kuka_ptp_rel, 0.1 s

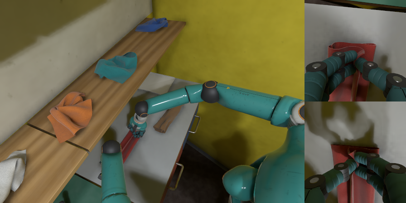R joints 83 32 -77 56 75 -63 -142, 654 -127 846, 31 4 -95, -95 -9 -31, 0, tips 0 -7 146, 12 7 147, -12 6 147. L joints 87 27 -83 54 -105 65 55, 647 94 849, 31 3 -95, 95 9 31, 0, tips 0 8 146, 12 -5 148, -12 -5 148. Torso joints 482. Base. Camera 235 281 1659, 40 -58 -71, -86 -51 -7

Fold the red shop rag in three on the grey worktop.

R: PTP_REL {A1 0.20, A2 -0.02, A3 -0.15, A4 -0.23, A5 0.73, A6 -0.30, A7 -0.33}
L: PTP_REL {A1 0.03, A2 0.14, A3 -0.02, A4 0.34, A5 -0.06, A6 0.04, A7 0.22}
